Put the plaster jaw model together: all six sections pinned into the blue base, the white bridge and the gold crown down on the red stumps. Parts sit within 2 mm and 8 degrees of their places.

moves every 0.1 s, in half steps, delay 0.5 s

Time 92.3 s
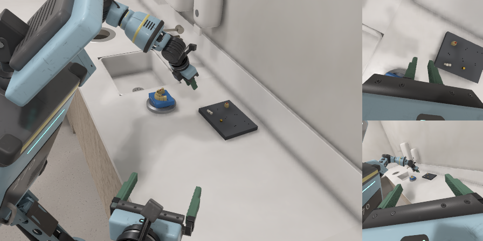C538 R501626372525506597597500475110e434678308 L528702577539587530562500422028e435627572

L571536489503504499500e561562460
L543534494
L520528497
L504518500
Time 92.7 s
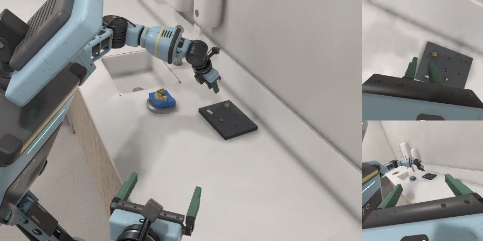C538 R501627373525506597597500475110e434678308 L549703574540587527558499418028e450650568

hold
hold
hold
L501508503
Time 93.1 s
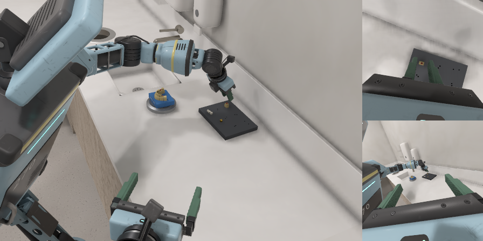C538 R501627372525506597597500475110e434678308 L559711572541587527556499417028e460660561

L503518503500502500500
L502526501
L500526500500502500500
L500522500
L500516500
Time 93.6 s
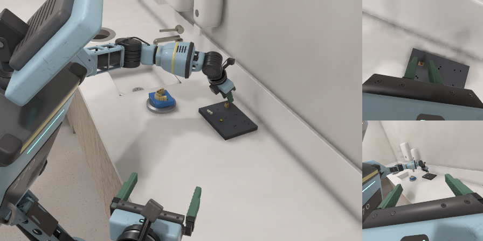C538 R501627372525506597597500475110e434678308 L559712572541587528556500417028e460660561

L501510498
hold
hold
L500500500500500500472
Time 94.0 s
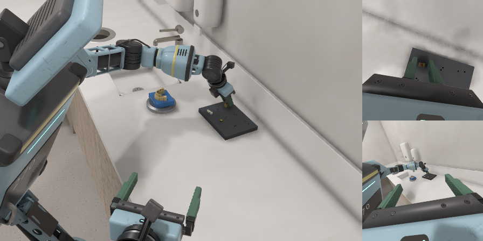C538 R501627373525506597597500475110e434678308 L560717573542587527555500417028e460662560

hold
hold
hold
hold
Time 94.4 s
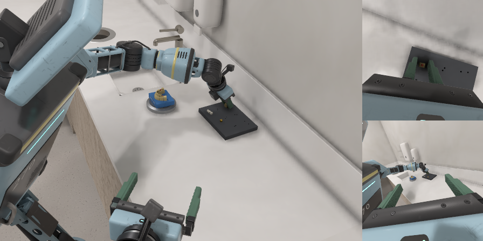C538 R501627372525506597597500475110e434678308 L560719572542587527555500417028e460663560

L500496500
L500492500
L500486500
L500482500
L500480500
L500484500
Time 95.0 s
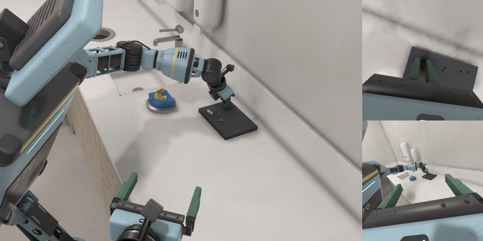C538 R501627373525506597597500475110e434678308 L560719572542587527555500417014e460663560

L500490500
hold
hold
hold
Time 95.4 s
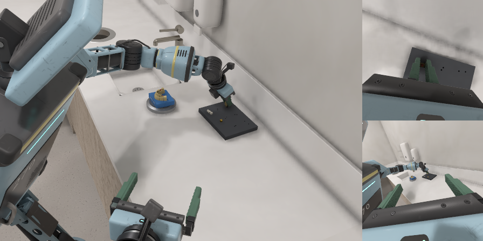C538 R501627372525506597597500475110e434678308 L560715573542587527555500417014e460661561

L497486501
L496466500
L483444500500506500500
L466432499500512500500
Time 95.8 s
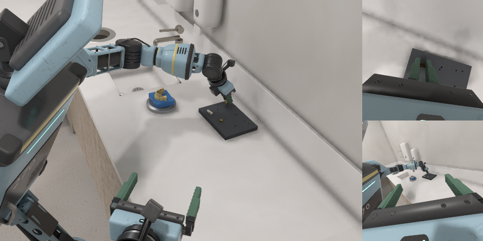C538 R501627372525506597597500475110e434678308 L560714572542587527555500417014e460661561

L442436501498516499500
L422448497498518499500
L410464494499520502500
L403478494499522502500e414374516
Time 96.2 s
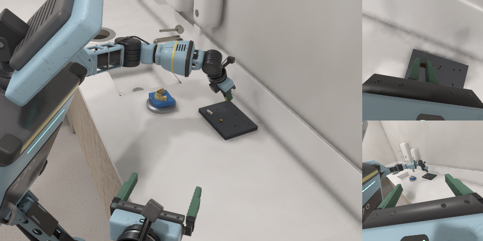C538 R501627372525506597597500475110e434678308 L557705572543587526553500415014e458657563

L399490494497520501500
L396496497497520501500
L396500497499520502500
L396504496499520502500
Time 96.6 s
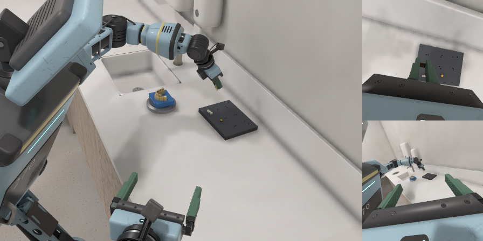C538 R501626373525506597597500475110e434678308 L542695572546586521542500409014e442637571

L401512495500520500500e430448481
L407522496500516500500e440466483
L434536498499510502500
L465544497
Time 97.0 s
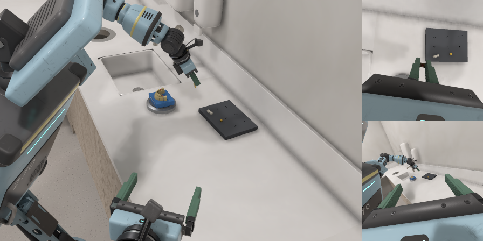C538 R501626372525506597597500475110e434678308 L517694571548587513526500403014e425613570

L487542499
L496532499500500500500
L500516500
L500504500
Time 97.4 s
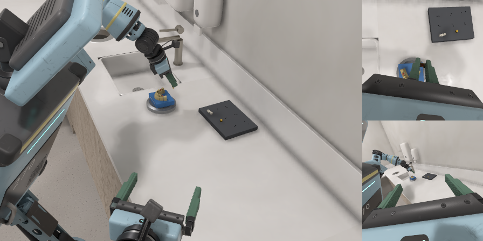C538 R501627372525506597597500475110e434678308 L501698571549587509517500401014e413605567

hold
hold
L502506501
L502510501
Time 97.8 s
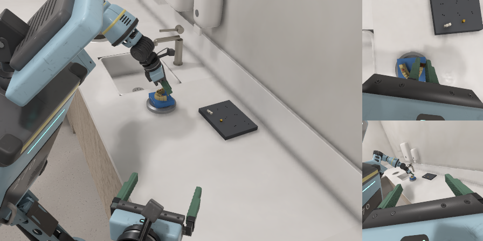C538 R501626373525506597597500475110e434678308 L499705571549587508516500401014e414608568

L500512500
L500512500
L500512500498498499500
L500510500
L500508500500500500500
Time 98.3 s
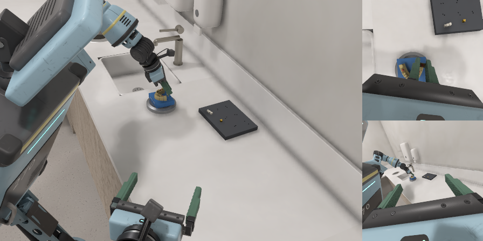C538 R501627372525506597597500475110e434678308 L500706571549587508517500401014e415609568

L500508500
L498508499
L498508499
L500506500
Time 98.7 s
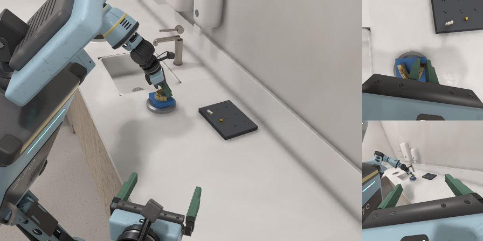C538 R501627372525506597597500475110e434678308 L500709571549587508517499401014e415610569

hold
hold
hold
L500504500
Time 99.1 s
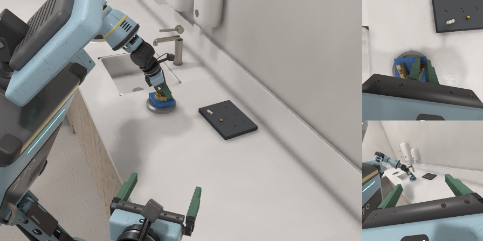C538 R501627372525506597597500475110e434678308 L499711571549587508517500401014e416611570

L500508500
L500508500
L500508500
hold
L500504500500500500510
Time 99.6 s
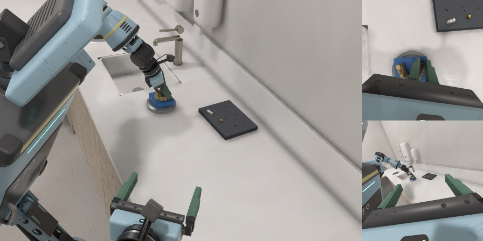C538 R501627372525506597597500475110e434678308 L500711571549587508517500401014e416612570

L500504500500500500506
hold
hold
L500496500
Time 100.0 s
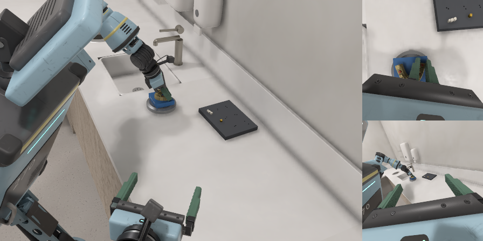C538 R501626372525506597597500475110e434678308 L500713571549587508517500401014e416613570

L500482500
L503468497e492482493
L521460491e498488495
L546458482500498500507
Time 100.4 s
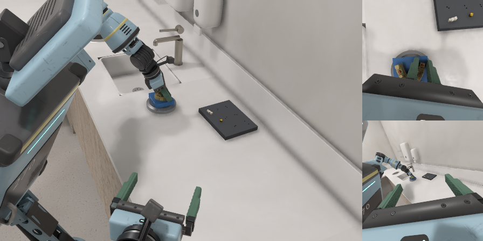C538 R501627373525506597597500475110e434678308 L499713571549587508517500401020e416613570

L569468472499494502500
L588482464499492502500
L598492459500490500500
L598496459500490500500
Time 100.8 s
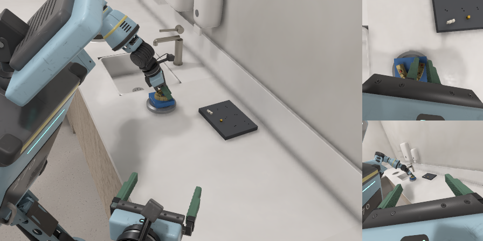C538 R501627372525506597597500475110e434678308 L501707570549587508517500401020e416610569

L598498459500490500500
L595502460500492500500
L593512460500492500500
L591522461503492499500
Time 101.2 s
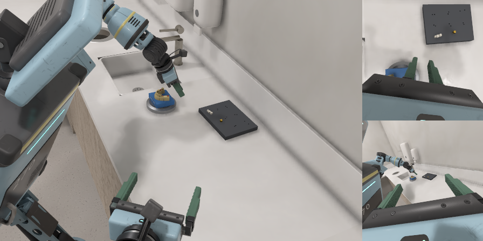C538 R501627372525506597597500475110e434678308 L516702563548587510521499402027e426619572

L573540467503492499500e570586470
L553554476500494500500
L531550487
L510540496
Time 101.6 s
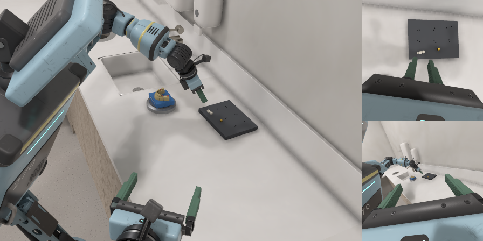C538 R501626373525506597597500475110e434678308 L540703553546588513528499404027e443640571

L500520500
L500506500501500498500
hold
hold
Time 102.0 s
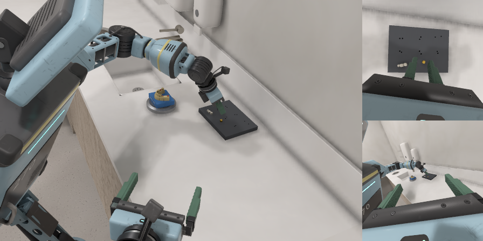C538 R501627372525506597597500475110e434678308 L552712547545588515533499405027e455655565

L500506500
L498514499
L498516499
L500514500
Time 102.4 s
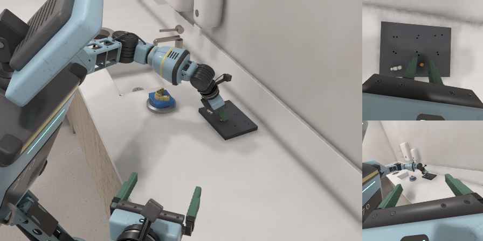C538 R501626372525506597597500475110e434678308 L552716547546587515533499406027e456656564

hold
L501504498
L500502500500500500472
L500502500
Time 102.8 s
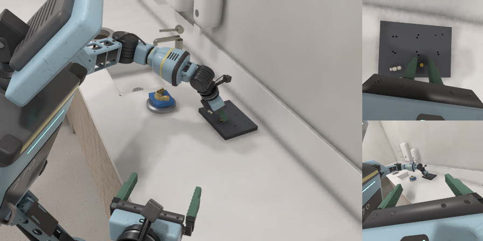C538 R501627372525506597597500475110e434678308 L552717547546587516533500405027e456657564

hold
hold
hold
hold
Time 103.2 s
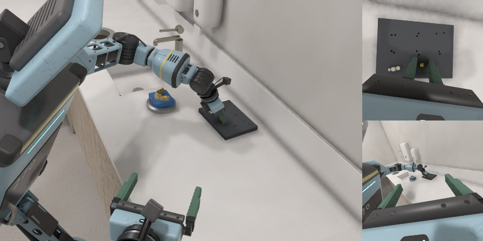C538 R501627372525506597597500475110e434678308 L552719547546587515533499406027e456657564

hold
L500496500
L500492500
L500486500
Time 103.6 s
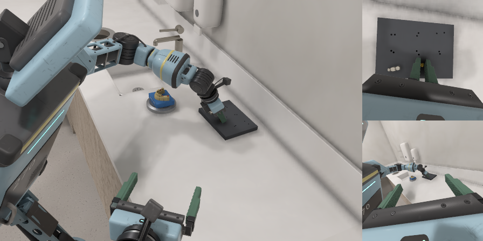C538 R501627373525506597597500475110e434678308 L552719547546587515533500406009e456657564

L500482500
L500488500
L500496500
hold
hold
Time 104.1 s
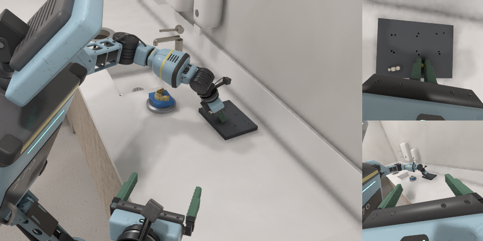C538 R501627373525506597597500475110e434678308 L552718547546587515533500406009e456657564

L499484502
L497466503
L486444509500494500500
L470430516500490500500
L452430528500486500500
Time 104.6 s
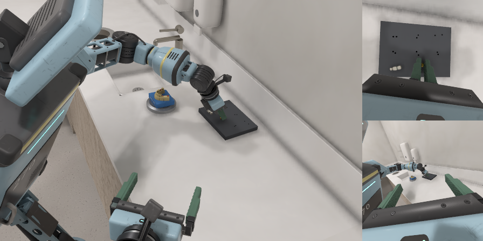C538 R501627373525506597597500475110e434678308 L552716547546587515533499405009e456656564

L433442538499484502500
L420460544499482502500
L416472549500482500500
L411486551500482500500
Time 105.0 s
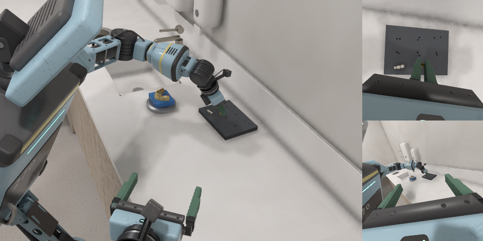C538 R501627372525506597597500475110e434678308 L549705549546587517536500407009e452650567

L412494549500482500500e428422502
L412498549499482502500e431432496
L411498551499482502500e435438489
L411502551500482500500e435442485
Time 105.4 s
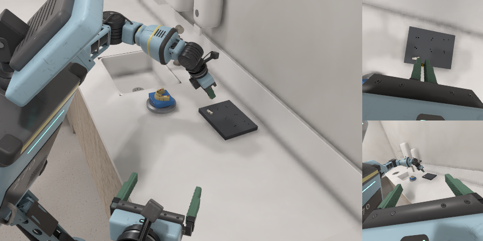C538 R501627373525506597597500475110e434678308 L533695558543587523548500412009e438633572

L412504549500482500500e438450482
L413510547500484500500e443460482
L420520544499488502500e452472485
L444534532499492502500
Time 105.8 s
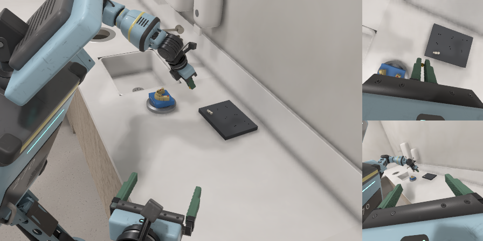C538 R501627372525506597597500475110e433678308 L516694568540587528558499419009e423617571

L473544515
L490542504500500500500
L497530501
L500514500
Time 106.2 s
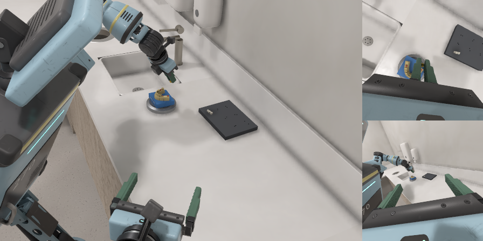C538 R501626372525506597597500475110e434678308 L495697580536587533569499427009e410608568

hold
hold
L500504500
L500506500
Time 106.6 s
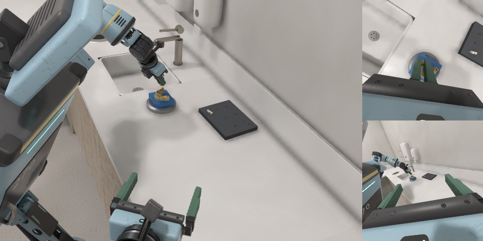C538 R501627373525506597597500475110e434678308 L491705582535588533570499428009e411610569

L500508500
L500508500
L500508500
L500508500
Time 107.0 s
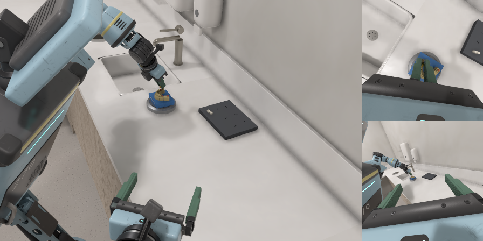C538 R501627372525506597597500475110e434678308 L491706582535588533570499428009e411611569

L500506500
L500506500
L500506500
L500506500
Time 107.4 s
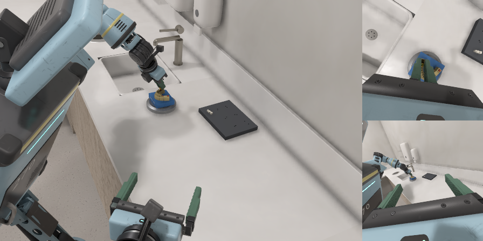C538 R501627372525506597597500475110e434678308 L491708582535588533570499428009e412611569

hold
hold
L500504500499500502510
L500504500499500502507
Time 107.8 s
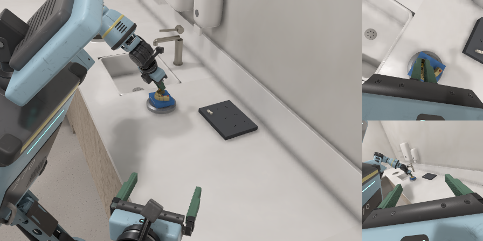C538 R501627372525506597597500475110e434678308 L491709582535588533570499428009e413612570

hold
hold
L503490499
L507476498
L523470492500506500500e498496499
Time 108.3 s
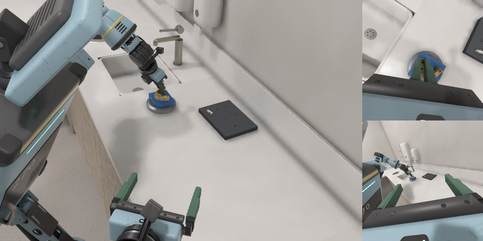C538 R501627372525506597597500475110e434678308 L491710582535588533570499428018e413612570

L545472483500514500500e509506504
L545482483500514500500e521500502
L525494491500508500500e526482495
Le524468488
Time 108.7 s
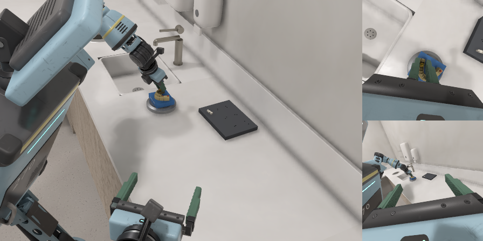C538 R501627373525506597597500475110e434678308 L491708582535588533570499428016e413611569

L497498501e525464486
Le526464484
Le528466483
Le531468482
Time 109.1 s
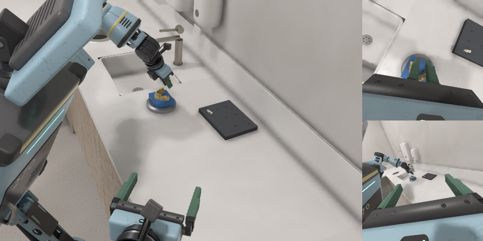C538 R501627373525506597597500475110e434678308 L499703579537588530563499423016e417610569

Le531470482
L499500502e531470480
Le531472480
Le531474480
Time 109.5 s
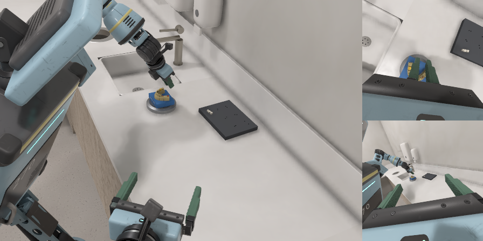C538 R501627373525506597597500475110e434678308 L499703579537588530563500423016e423603566

Le531476480
Le530478479
Le530480479
Le528482479
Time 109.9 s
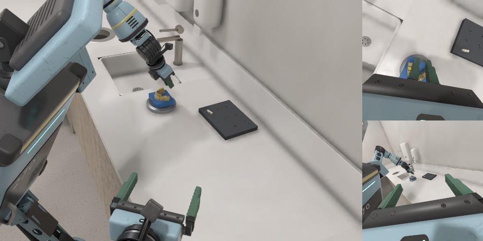C538 R501627373525506597597500475110e434678308 L499703579537588530563500423016e429596561

Le527484481
Le524486484
Le521488485
L500500500e519490484
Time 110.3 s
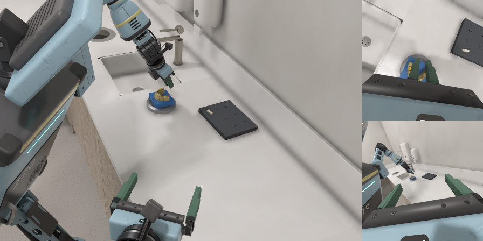C538 R501627372525506597597500475110e434678308 L499703579537588530563499423016e436592557

Le519492486
Le518492488
Le515494489
L499500502e515494489
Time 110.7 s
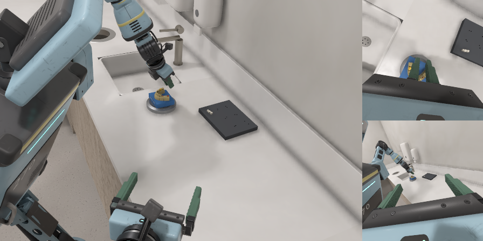C538 R501626372525506597597500475110e434678308 L499703579537588530563499423016e442589553

L502500501500502500512e513496490
L516498493500516500500e506500496
L531496487500530500500
L539494483500536500500
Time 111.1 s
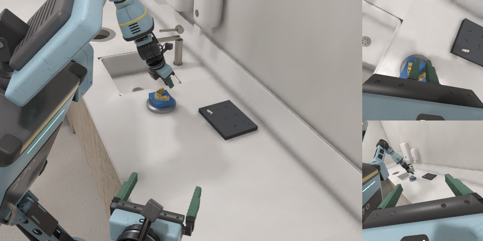C538 R501626372525506597597500475110e434678308 L499703579537588530563500423016e445587550

L539498483500538500500
L537498482500538500500
L537498482500536500500
L537498482500536500500
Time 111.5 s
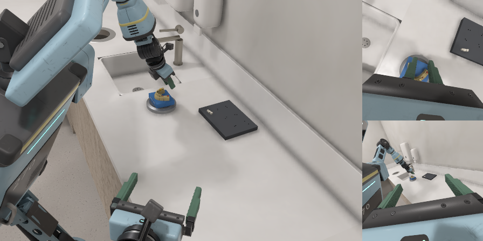C538 R501627372525506597597500475110e434678308 L503703578541588526554500416028e447587549

L537500482500538500500
L539502483500538500500
L536502484500536500500
L534500484500536500500
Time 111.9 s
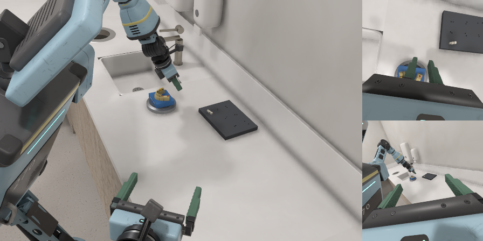C538 R501626373525506597597500475110e434678308 L510702574546588515531500405028e447589551

L537500482500536500500
L534500484500536500500
L534502484500536500500
L534504484500536500500
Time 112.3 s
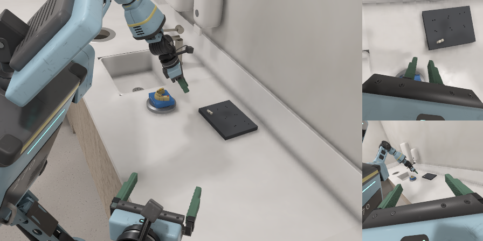C538 R501627373525506597597500475110e434678308 L519702570548588501500500400028e449593553

L534506484500538500500
L534508485500538500500
L532512485500536500500
L530516484500536500500
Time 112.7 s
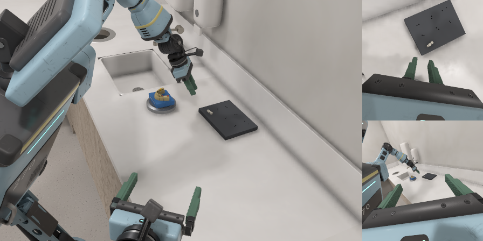C538 R501627372525506597597500475110e434678308 L526702566546588489476501403028e451598556

L529522486500536500500
L526532489500534500500
L522542489498530499500
L513542494498518499500
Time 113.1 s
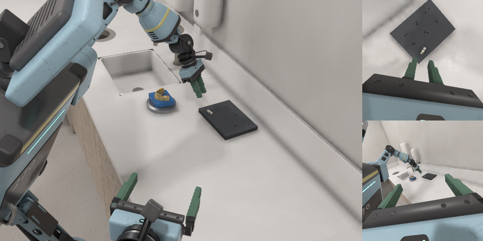C538 R501627373525506597597500475110e434678308 L534704562540588475447501416028e455607558

L505536498
L503520499
hold
hold
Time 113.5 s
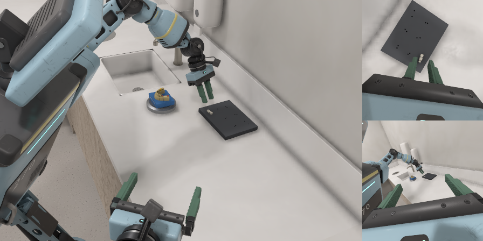C538 R501627372525506597597500475110e434678308 L540709559533588467428501430028e461619560

hold
L501502498
L502506494
L504510495
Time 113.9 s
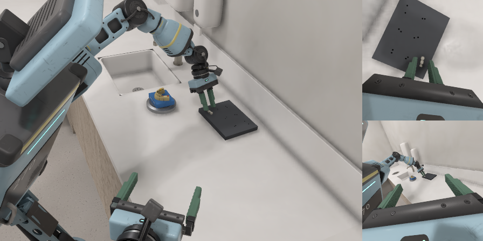C538 R501627373525506597597500475110e434678308 L541716559532588464425501434028e463623560

L503510497
L503510499
L501512498
L501510498
L500506500
